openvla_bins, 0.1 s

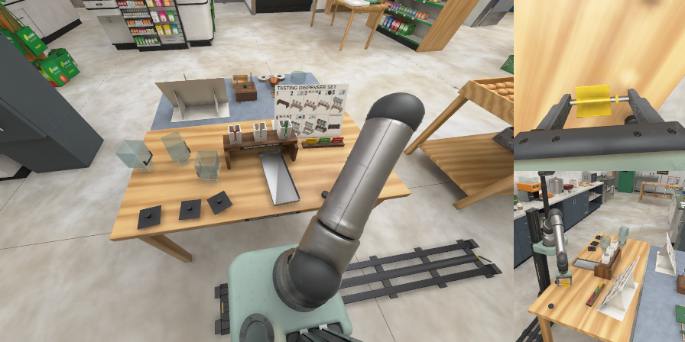R 494 -22 850, 0 60 80, 62 63 -47, 83. Base. Camera 741, 0 -60 -80

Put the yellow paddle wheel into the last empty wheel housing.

114 117 121 129 131 132 170 128 128 128
